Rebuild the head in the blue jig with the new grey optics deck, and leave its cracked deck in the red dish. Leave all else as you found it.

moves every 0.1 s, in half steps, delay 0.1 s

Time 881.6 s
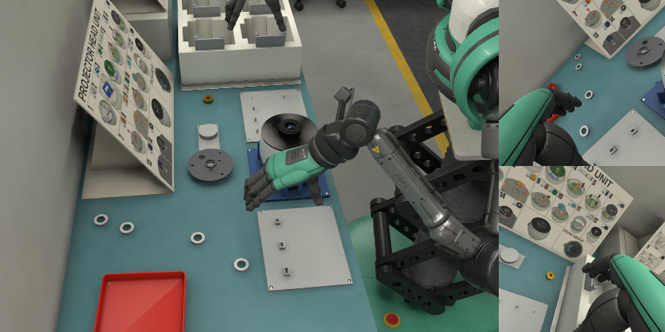C545 R503665531500600500401500511096t515488623i521606624m504606625r487607622l472604602e572650593 L515683414501600500600499490096t515512623i521394624m504394625r487393622l472396602e598686380

hold
B498503501
B494512503
B489522506
B484530509
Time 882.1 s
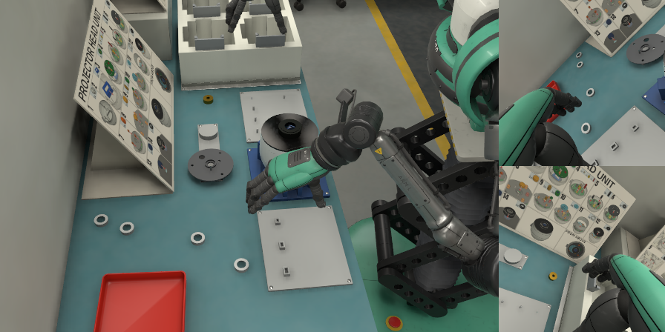C545 R505666526501600500400501510096t515488623i521606624m504606625r487607622l472604602e573650588 L517683409501600499600499491096t515512623i521394624m504394625r487393622l472396602e601686374

B482534510
B482535510
R500500503 B483531509
B487523507
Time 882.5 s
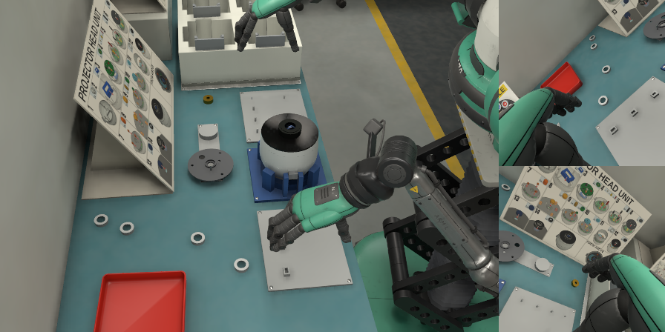C545 R510665505500600501400500507096t515488623i521606624m504606625r487607622l472604602e576650571 L526684389501600500600499494096t515512623i521394624m504394625r487393622l472396602e611686358

B493513504
hold
hold
hold
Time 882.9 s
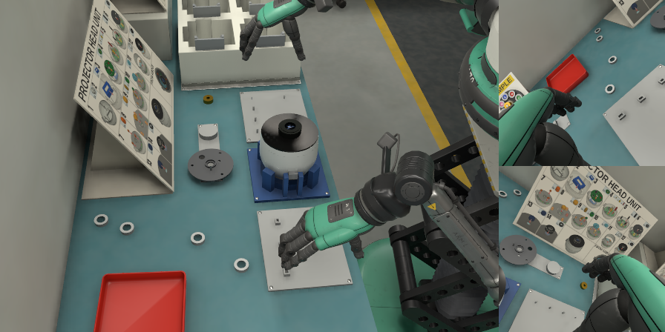C545 R511665502500600500400500506096t515488623i521606624m504606625r487607622l472604602e577650567 L528684386501600500600499495096t515512623i521394624m504394625r487393622l472396602e613686355

L502498499
hold
hold
hold
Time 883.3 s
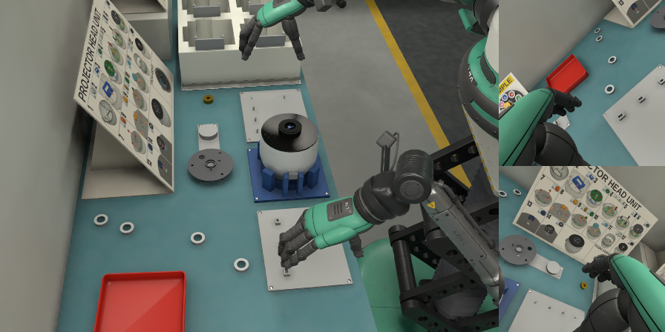C545 R512665501500600500400500506096t515488623i521606624m504606625r487607622l472604602e577650567 L528683385501600500600499495096t515512623i521394624m504394625r487393622l472396602e613686355

hold
Lt505497501i500497499m500499500
Lt534476502i501487494m500492499r500497499
Lt557446489i503478488m500478495r499488496l498496497
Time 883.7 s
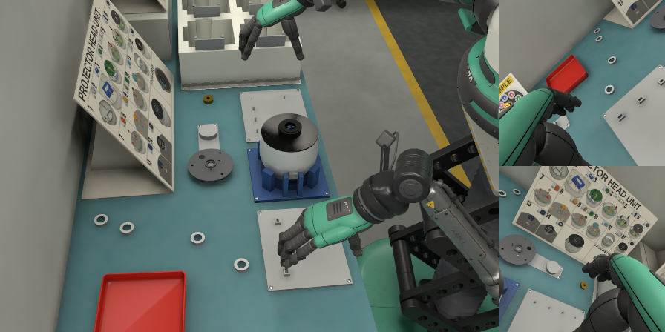C545 R511665501500600500400500506096t515488623i521606624m504606625r487607622l472604602e577650567 L528683386501600500600499495096t525507625i521390623m504392625r487393621l472396602e613686355

Lt553420469i505468477m500465486r497476488l494493495
Lt516412454i504474479m500468484r496473484l491487489
Lt485433461i503485486m501480486r497481487l490484486
Lm501490491r498488490l494489489
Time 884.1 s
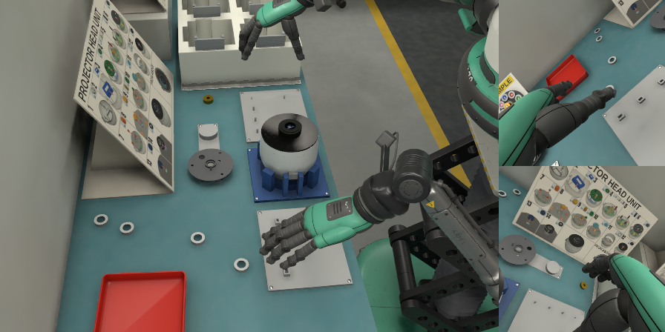C545 R511665501500600500400500506096t515488623i521606624m504606625r487607622l472604602e577650567 L528683386501600500600499495034t567404579i526358600m504353608r484363605l463383592e613686355

Lt489490495i501500500m500497496
Lt497503506i501508508m500518512r500506505l499499499
Lt493510513i502520516m500575517r502549520l502522512
Lt484516515i502524518m501605481r506593499l510564507
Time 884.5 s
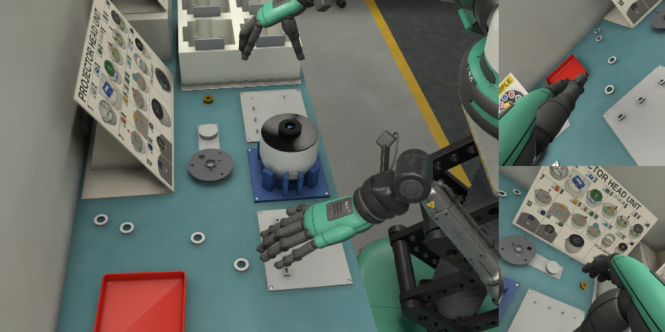C545 R511665501500600500400500506096t515488623i521606624m504606625r487607622l472604602e577650567 L528683386501600500600499495005t555405586i528372611m504399626r484389619l463394600e613686355

Lt476518512i501521513m501583445r507591452l516579475
Lt481512506i500513507m501536443r504553441l512554454
Lt489507501i500508503l507518458
Lt497503500m500500492l503500481
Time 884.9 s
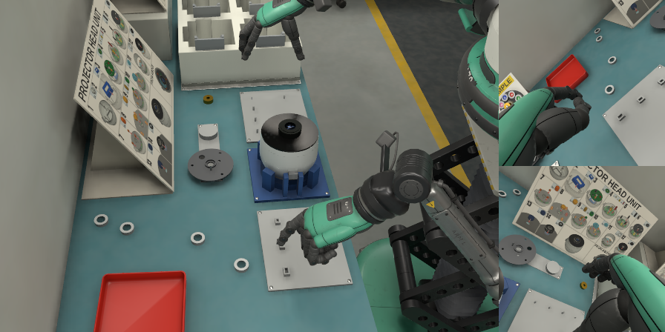C545 R511665501500600500400500506096t515488623i521606624m504606625r487607622l472604602e577650567 L528683386501600500600499495000t533420594i529389621m506460565r490463563l477463559e613686355

Lt500502500r500499494l501500493
R502500496500496500500t500505501i500495501m500495500r500495500l500497502 L500498503501504502500m500500499
R504498489500488500500 L499498506503510503500
R505498481500480500500m500495500r500495500l500497502 L499498511505518506500t500501500
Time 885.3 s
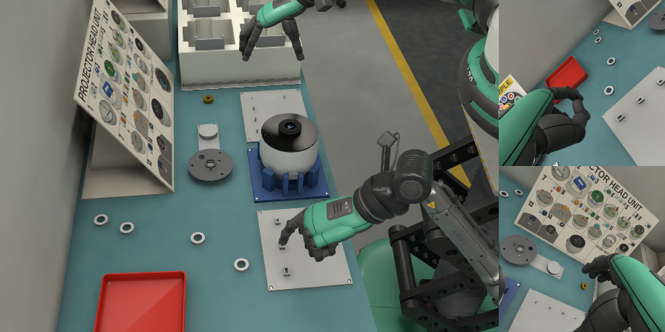C545 R512665500500600500400500502095t515492624i521601625m504603625r488603622l472602604e577650567 L528683386500600501600500492000t533421594i529390621m505460564r490463559l478463554e613686355

R507500474500472500500t500505501i500497500m500499500 L498498517508526509500t499501500
R508500470500468500500t500501500i500499500m500499500 L498498520509530511500
R509498467498466501500 L497498521510532512500
R509500467498464501500t500498500i500501500 L497498521510532512500
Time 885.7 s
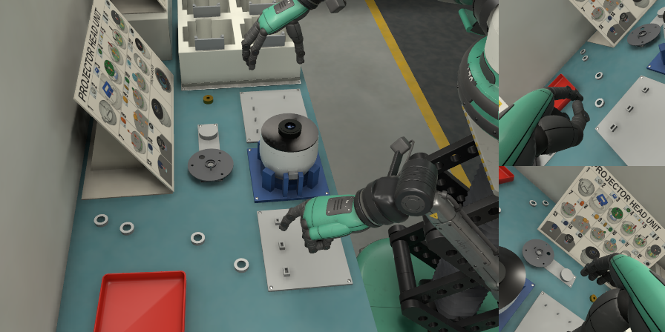C545 R513665494500600500402500479091t515494624i521599625m504601625r488601622l472601604e577651567 L527683391493599508595509470000t533422594i529390621m505460564r490463559l478463554e616688357

R509500467500464500500i500501500 L497498521510532512500
R509498467500466500500 L497498521510532512500
R509498467500466500500 L497498521510532512500
R509500467499466498500 L497498521509532511500
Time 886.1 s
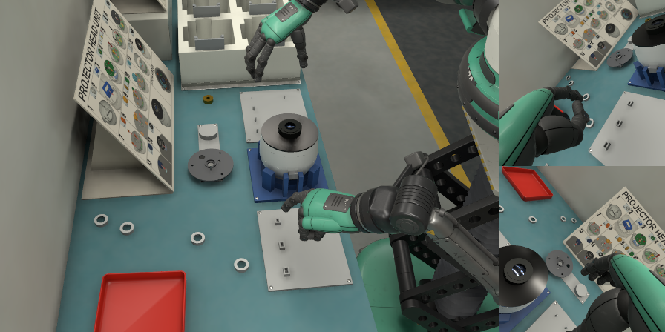C545 R515665486500600501411500453093t515493625i521600625m504601625r488601622l472601604e575652565 L526682396487598518584521449000t533422594i529390621m505460564r490463559l478463554e618690359

R510500468499466498500 L497498521509532511500
R509500467498464501500 L497498521510532512500
R507500468498464501500 L497498521510532512500
R509498467500466500500 L495498519509532511500
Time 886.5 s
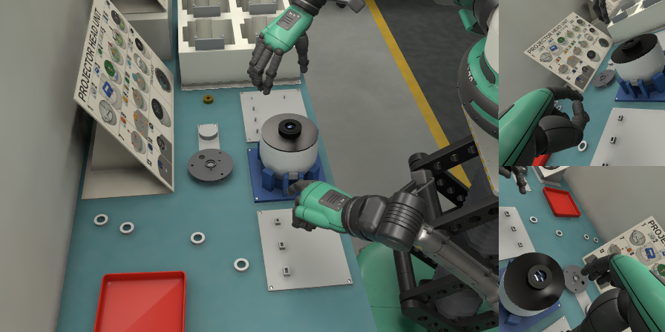C545 R517665478500600500430500429093t515493625i521600625m504601625r488601622l472601604e573653562 L525682401484594530564533431000t533422594i529390621m505460564r490463559l478463554e616690361

R509498467500466500500 L494498521509532511500
R509500467500466500500 L495498522510532512500e476508512
R509500467500466500500 L497498521510532512500e475508513
R508500470499464498500 L497500521509532511500e472502510
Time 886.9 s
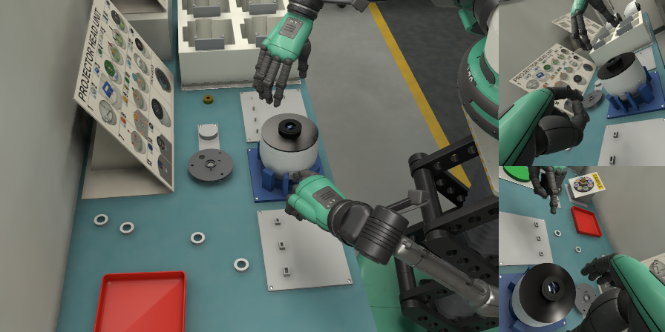C545 R519665472500600501448501415093t515493625i521600625m504601625r488601622l472601604e569654557 L524681406484591539545542421000t533422594i529390621m505460564r490463559l478463554e610692362

R508500475499464498500 L494498521509532511500
R508506478500468500500 L495498519508528509500
R506516476500472500500 L497498515506522508500
R505526478500480500500 L499500508504514505500
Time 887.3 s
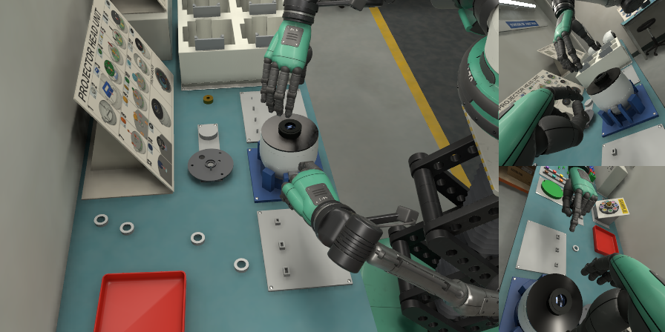C545 R520667466500600501471501404093t515493625i521600625m504601625r488601622l472601604e566655552 L523681410487587547524549416000t533422594i529390621m505460564r490463559l478463554e604691364

R504540483 L500500503
R504536492
R503518497
hold
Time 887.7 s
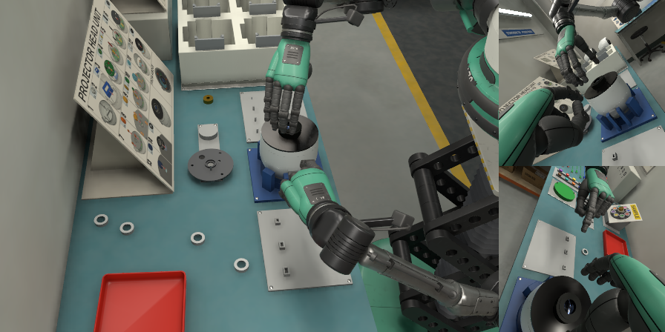C545 R521674464500600501474501403093t515493625i521600625m504601625r488601622l472601604e567658551 L523681410487587548522550416000t533422594i529390621m505460564r490463559l478463554e604691364

hold
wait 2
R497518503t500502500i500497500m500497500r500497500l500498501 L500514513
R494538505t500507500i500491500m500492500r500492500l501494503 L499530524
R495544504t500511500i500488500m500488500r500488500l501491504e512512508 L497546537
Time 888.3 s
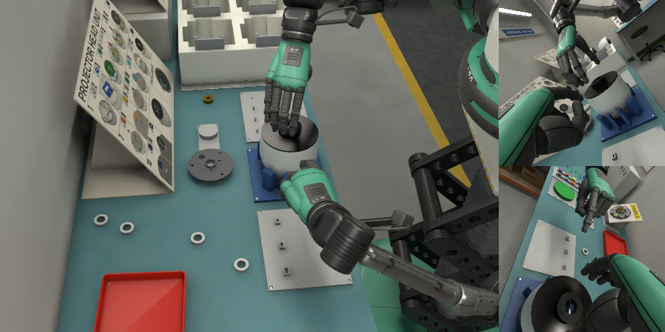C545 R520676464500600501474501403089t515494625i521598625m504599625r488599622l472600605e568660552 L523683412487587548522550416000t533422594i529390621m505460564r490463559l478463554e605692365

R498536501t500510500i500488500m500488500r500488500l500491504 L496556545
R500520500t500510500i500488500m500488500r500488500l500489502 L497562549
Rt500510500i500488500m500488500r500488500l500489501 L497560549
Rt500510500i500488500m500488500r500488500l500489500 L498548541
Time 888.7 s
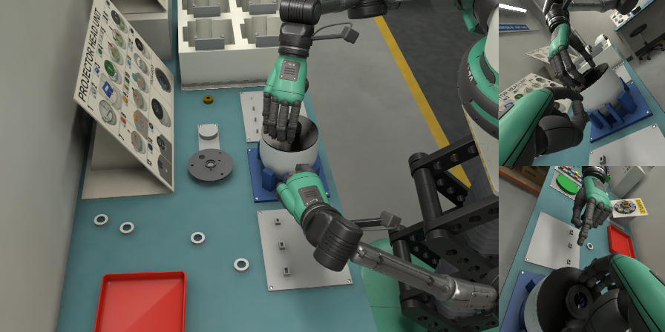C545 R520683464500600501474501403061t515507625i521583625m504584625r488584622l473586610e569661553 L522696422488587548522550416000t533422594i529390621m505460564r490463559l478463554e607696371

Rt500509500i500488500m500488500r500488500l500489500 L499534530
Rt500509500i500501500m500488500r500488500l500488500 L500518516
Rt500510500m500501500r500495500l500489500
Rt500506499i500494499m500497499r500497500l500495500
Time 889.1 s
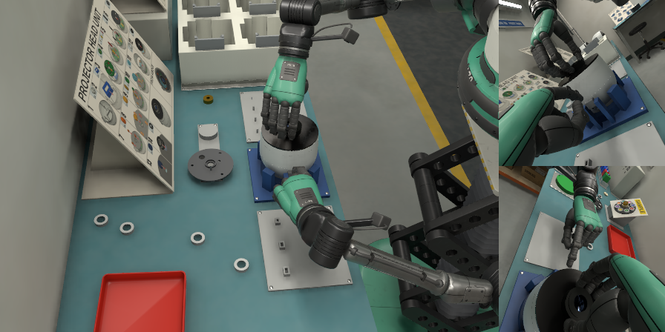C545 R520683464500600500474501403043t515518625i521577626m504574626r488568622l472570609e569661553 L522702427487587548523550416000t533422594i529390621m505460564r490463559l478463554e608697373

Rt502524493i500481496m500491496r500499500
Rt504539484i499472492m501483494
Rt505545481i499471491m501482494
Rt505543482m501481494r500499500
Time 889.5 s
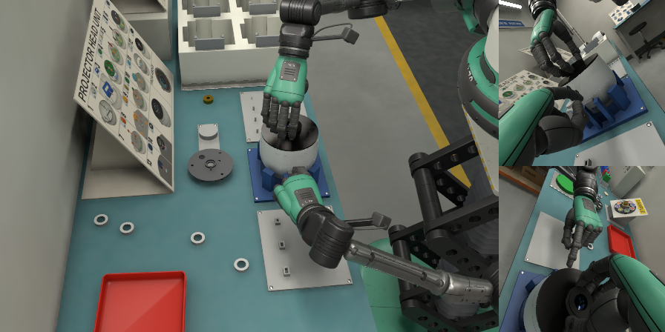C545 R520683464500600500474501403038t515521624i522574625m504574625r488567622l472568609e569661553 L522702427487587548523550416000t533422594i529390621m505460564r490463559l478463554e608697373

Rt504535488i499475494m501483496r500498500l500498500
Rt504538485i498473492m501482494
Ri498474492m501482494
R501500502500500500500t504532489i498478494m501484495 L500500500
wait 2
R501502502t505539485i498474492m501482494 L502510506
R500504503t505544482i498471491m501481494 L503522510
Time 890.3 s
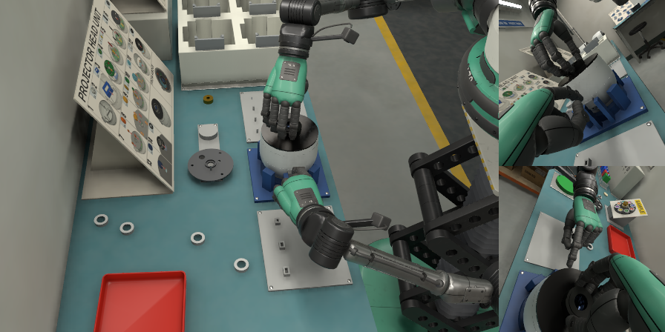C545 R520683464500600500474500403038t515520624i523573626m503574626r488565622l472567609e569661553 L522702427487587548523550416000t533422594i529390621m505460564r490463559l478463554e609697373

Rt506546480i497470490m501480493 L503522513
Rt506545480i497470490 L500514513
L499510514
L499510514
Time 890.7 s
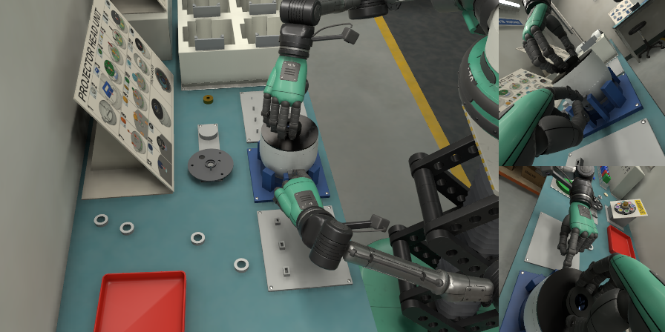C545 R520683464500600500474500403038t515521624i521573626m503574626r488565622l472567609e569661553 L522707429487587548523550416000t533422594i529390621m505460564r490463559l478463554e609698375

L500514516
L498518520
Li500499500
Li500499500
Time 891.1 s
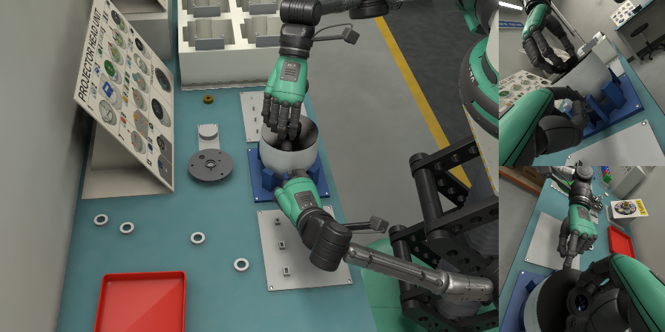C545 R520683464500600501474500403038t514520624i521573626m503573626r488565622l472567609e569661553 L522707430486585551522553418000t533422594i528392622m505460564r490463559l478463554e610698376

hold
hold
R497500505 L500516516490500498500
R498496510
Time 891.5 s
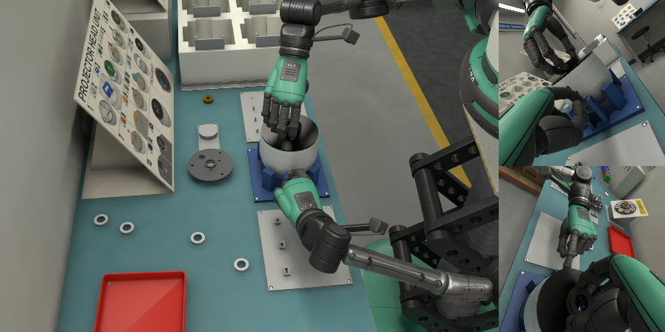C545 R520683464500600500474500403038t514521624i521573626m503573626r488565622l472567609e569661553 L522707431486584552522554419000t533422594i528393622m505460564r490463559l478463554e610698376

R498492510 Li501497500
R498490510
R498486510 Li501497500
R498486510t505542482i498471490m502481493 Li501495499
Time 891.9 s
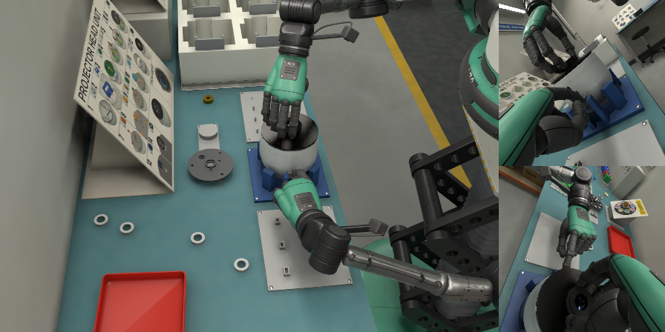C545 R520681465500600500474500403037t516521624i521574626m502574626r488565622l472567609e569660553 L522707430486584552522554419000t533422594i528393622m505460564r490463559l478463554e610698376

R498488507 L498516517i502494498
R497490503t502536487i499474492m502483494 Li502494498
R497492500t501532490i500477494m503485495
R497492500t500535488i500476493
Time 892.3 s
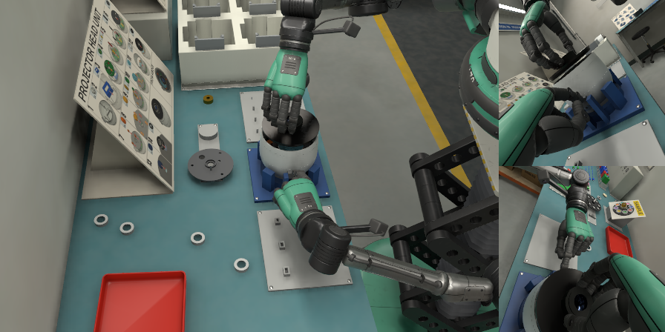C545 R520679465500600501474501403038t517520624i520574626m503573626r488565622l472567609e569660553 L522707430486584552522554419000t533422594i529392623m505460564r490463559l478463554e610698376

Rt501539485i500473492m502483494 Li501494498
Rt502544481i499471490m501482493
Rt503546480i499470490m501481493 Li501495498
hold
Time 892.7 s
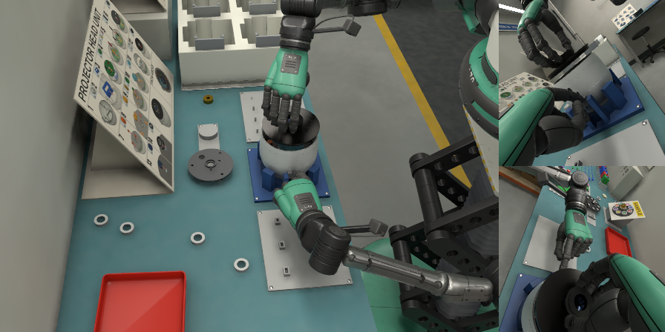C545 R520678464500600501474501403038t516520624i521573626m503573626r488565622l472567609e568659553 L522707430486584552522554419000t533422594i529392623m505460564r490463559l478463554e610698376

hold
Li501492497
R498500507 Li501492496
R496502508
R495502509 Li501492496
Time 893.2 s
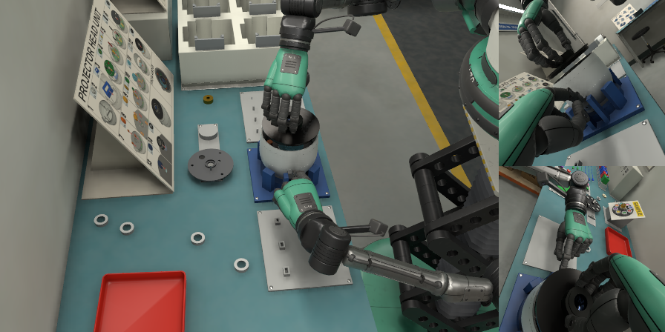C545 R520678464500600501474501403037t516521624i522573626m503573626r488565622l472567609e568659553 L522707430486584552522554419000t533422594i529392622m505460564r490463559l478463554e610698376

Li502492496
L500514518i502491497
hold
R498504504
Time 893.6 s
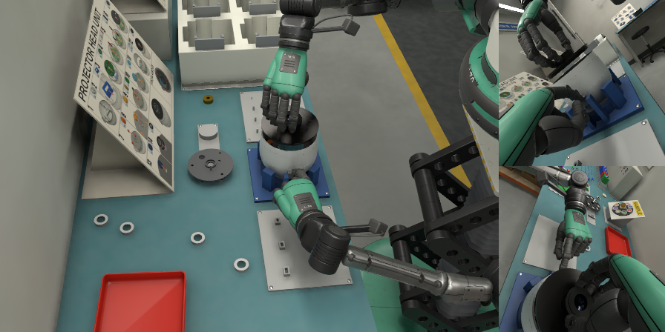C545 R520679465500600501474501403037t516521624i522573626m503573626r488565622l472567609e568659553 L522707430486584552522554419000t533422594i529391621m505460564r490463559l478463554e610698376

R500514503499500498500
R500520503497500497500
R498518504
R498514504
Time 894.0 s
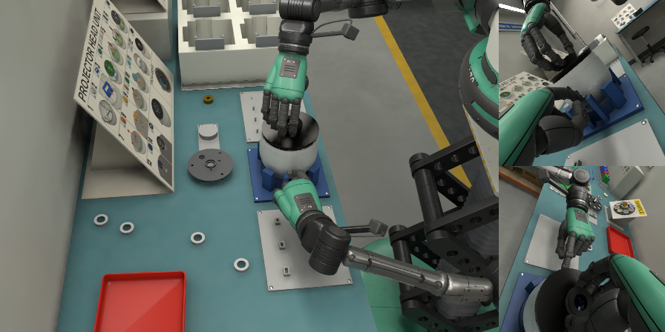C545 R520682464501600500474500403037t516521624i522573626m503573626r488565622l472567609e569661553 L522707430486584552522554419000t533422594i529391622m505460564r490463559l478463554e610698376

Rt502545481
Li501491496
hold
R497502505 Li502490496
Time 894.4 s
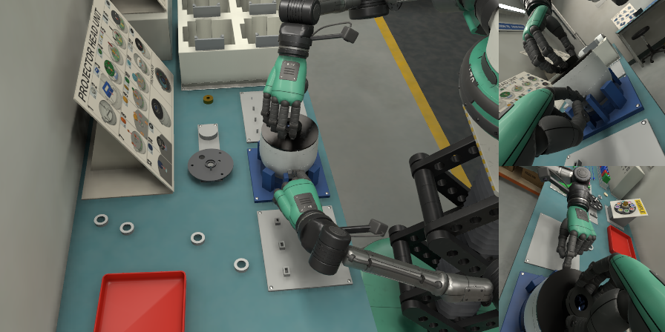C545 R520683464501600500474500403037t514521624i522573626m503573626r488565622l472567609e569661553 L522707430486584552522554419000t533422594i528391621m505460564r490463559l478463554e610698376

R497504505
R497512505
R498520507
R498528507
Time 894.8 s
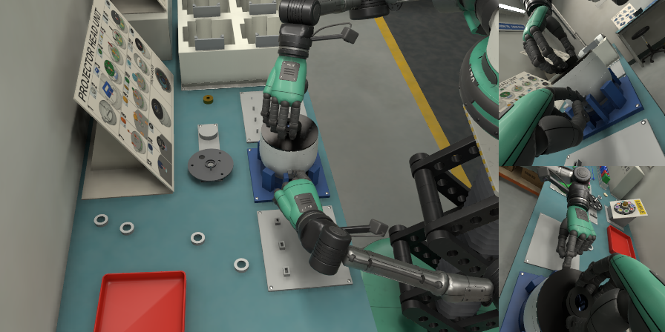C545 R520683464501600499474499403037t514521624i522573626m503573626r488565622l472567609e570661553 L522707430486584552522554419000t533422594i528391622m505460564r490463559l478463554e610698376

R498534507
Rt506546479m501483494 Li503490495
hold
Li503489495
Li504490496
hold
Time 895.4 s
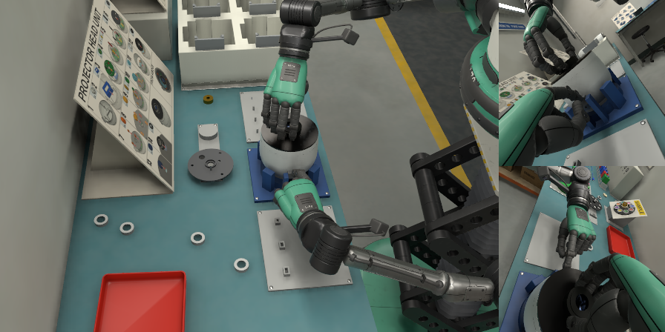C545 R520683464500600499474499403037t514520624i522572626m502573625r488565622l472567609e570662553 L522707430486584552522554419000t533422594i528390621m505460564r490463559l478463554e610698376

R496524508
R496518508
R496514511
R496508511
R496504511
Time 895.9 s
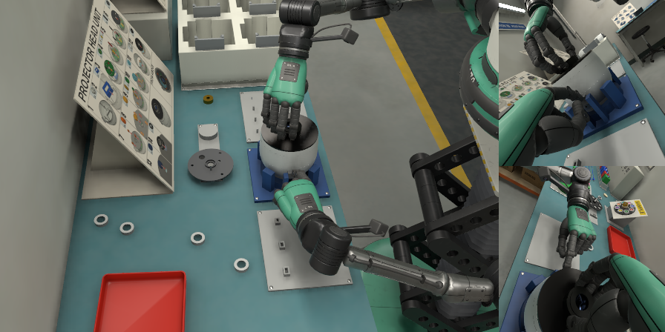C545 R520683464501600499474499403037t514521624i522573626m502574625r488565622l472567609e570662553 L522708430486584552522554419000t533422594i529390621m505460564r490463559l478463554e610699376

R497498513
R497494513
R496490511
R496488511
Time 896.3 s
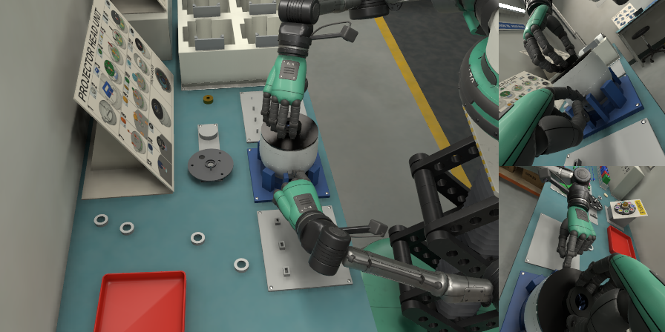C545 R520682465501600499474500403037t514521624i522573626m502574626r488565622l472567609e570661553 L522708430486584552522554419000t533422594i529390621m505460564r490463559l478463554e610698376

R496488511
R498490510
R498490504
R498490501
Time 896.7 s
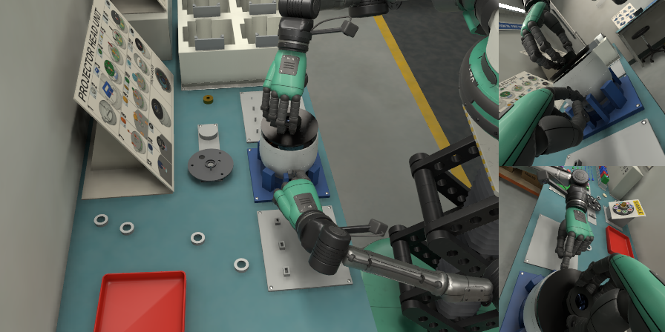C545 R520679465501600500474500403037t514521624i522573626m502574626r488565622l472567609e569660553 L522707430486584552522554419000t533422594i529391622m505460564r490463559l478463554e610698376

R497494500 Li502489495
hold
R498500504
hold
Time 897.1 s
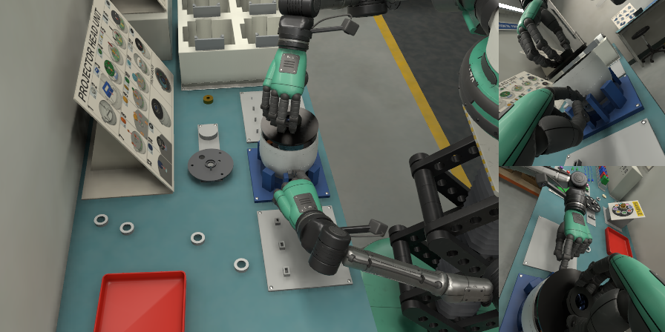C545 R520679464501600500474500403037t514521624i522573626m502574626r488565622l472567609e568660552 L522707430486584552522554419000t533422594i529390621m505460564r490463559l478463554e610698376

hold
R499512508
R501524507497500500500
R499524506
R498516507 Li502489495
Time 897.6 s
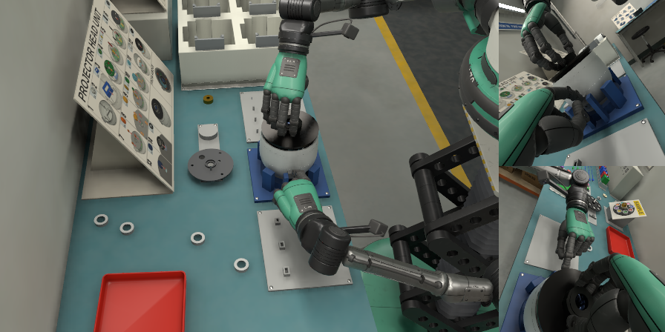C545 R520682464501600499474499403037t514521623i522573626m502574626r488565622l472567609e570661553 L522707430486584552522554419000t533422594i529390621m505460564r490463559l478463554e610698376

hold
hold
hold
R499510506
R499516506
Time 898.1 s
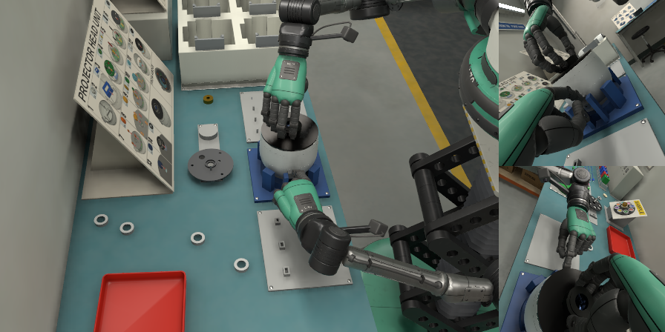C545 R520683464501600499474499403037t514521623i522573626m502574626r488565622l472567609e570662553 L522708430486584552522554419000t533422594i529390621m505460564r490463559l478463554e610698376

R498522507
R498528507
R498534507
R498538507
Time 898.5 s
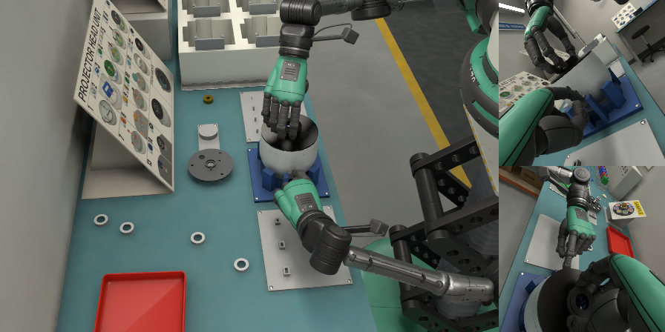C545 R520683464500600498474498403037t514521623i522573626m502574625r488565622l472567609e571662553 L522707430486584552522554419000t533422594i528390621m505460564r490463559l478463554e610698376

R498538507
hold
Li504489495
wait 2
R498530507
R496522508 Li505489495
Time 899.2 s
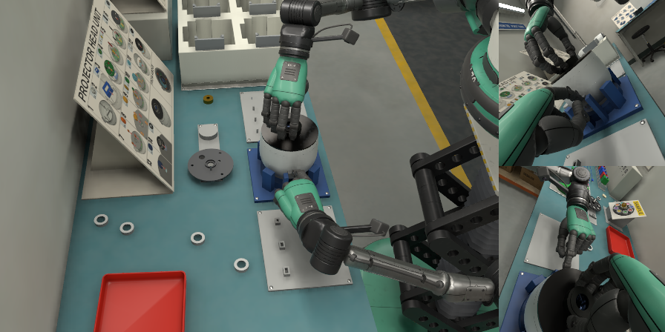C545 R520683464500600498474498403037t514521623i522573626m502574625r488565622l472567609e570662553 L522708430486584552522554419000t533422594i528390621m505460564r490463559l478463554e610698376

R498514510
R497508513
R497504515 Li504490495
R497502518
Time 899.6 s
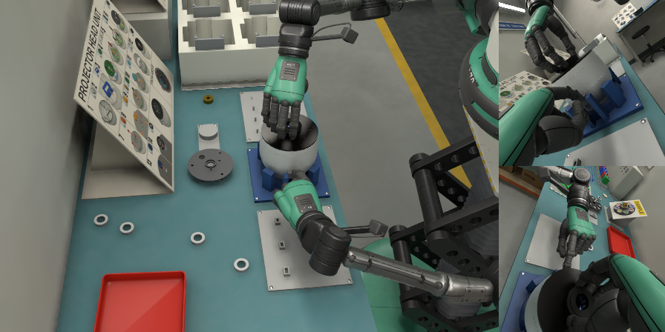C545 R520683465501600498474499403037t514522623i522574626m502574625r488565622l472567609e570662554 L522708430486584552522554419000t533422594i530389621m505460564r490463559l478463554e610699376

R497502518
Rt506543481i498468489m502480494r501493498 Li503491496
hold
Li502491497
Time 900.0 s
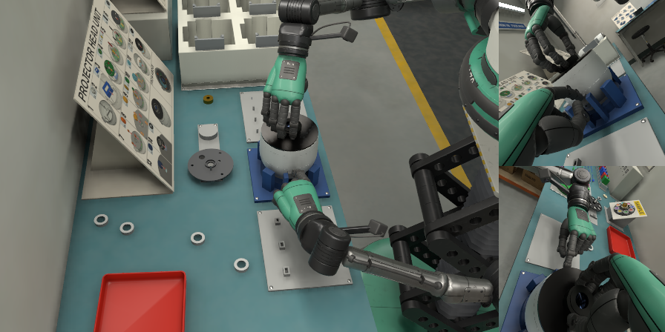C545 R520683465501600498474498403037t515523623i524575626m502576626r488564622l472567609e571662554 L522708430486584552522554419000t533422594i530389621m505460564r490463559l478463554e610698376

Rr500497499
R497498515 Li502491496
R497494515
R499492514 Li502491495
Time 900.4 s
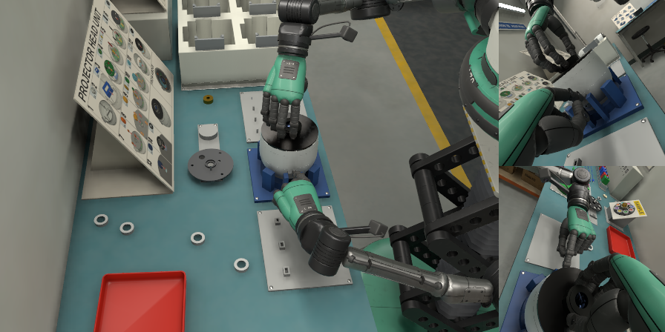C545 R520682465501600498474499403037t515523623i524575626m502576626r488564622l472567609e571662554 L522708430486584552522554419000t533422594i530390622m505460564r490463559l478463554e610698376

R499492514 Li501491496
R497490513 Li501490495
R499490511
R499490508 Li501491495
